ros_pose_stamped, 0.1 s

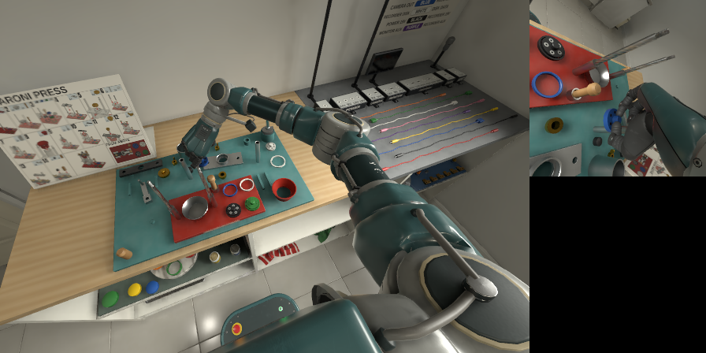R 581 19 126, 24 32 -92, -73 68 4, 2, tips 18 34 106, 19 58 108, 6 44 65, -10 42 58, -21 41 52. Base. Camera 122 -28 638, 53 -20 -83, -36 -93 0
pose: {position: {x: 0.5811, y: 0.0195, z: 0.1256}, orientation: {x: -0.388, y: 0.899, z: 0.101, w: 0.176}}
gripper: {position: 0.0025}
thumb: {thumb_x: 0.0177, thumb_y: 0.0338, thumb_z: 0.1059}
index: {index_x: 0.0189, index_y: 0.0582, index_z: 0.1076}
middle: {middle_x: 0.0063, middle_y: 0.0443, middle_z: 0.0649}
ring: {ring_x: -0.0098, ring_y: 0.0422, ring_z: 0.0580}
little: {little_x: -0.0213, little_y: 0.0408, little_z: 0.0522}
base: {forward: 0.0000, left: 0.0000, turn_left: 0.000}

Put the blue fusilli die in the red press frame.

pose: {position: {x: 0.5762, y: -0.0198, z: 0.1229}, orientation: {x: -0.465, y: 0.863, z: 0.114, w: 0.164}}
gripper: {position: 0.0000}
thumb: {thumb_x: 0.0177, thumb_y: 0.0378, thumb_z: 0.1039}
index: {index_x: 0.0199, index_y: 0.0522, index_z: 0.1046}
middle: {middle_x: 0.0063, middle_y: 0.0443, middle_z: 0.0637}
ring: {ring_x: -0.0098, ring_y: 0.0422, ring_z: 0.0565}
little: {little_x: -0.0213, little_y: 0.0418, little_z: 0.0512}
